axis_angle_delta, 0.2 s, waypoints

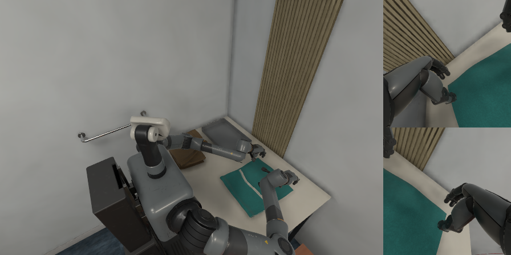R 700 -151 75, 16 -1 -99, 99 -2 16, 51, tips 17 13 123, 27 80 125, 6 81 124, -16 81 121. L 709 67 76, 17 -1 -99, -99 3 -17, 50, tips 16 -13 124, 27 -80 125, 6 -81 125, -16 -81 121. Base. Camera -6 -427 1034, 34 69 -64, 86 -50 -8

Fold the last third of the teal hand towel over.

right position: 1.8 0.0 -0.5; rotation: 0.03 1.00 -0.09 5.5; gripper: 5.1; thumb: 0.0 0.0 0.0; index: 0.0 0.0 0.0; ring: 0.0 0.0 0.0
left position: 2.2 0.0 -0.6; rotation: 0.03 1.00 0.01 5.8; gripper: 5.1; thumb: 0.0 0.0 0.0; index: 0.0 0.0 0.0; middle: 0.0 0.0 0.0; ring: 0.0 0.0 0.0
base: 0.0 0.0 0.0
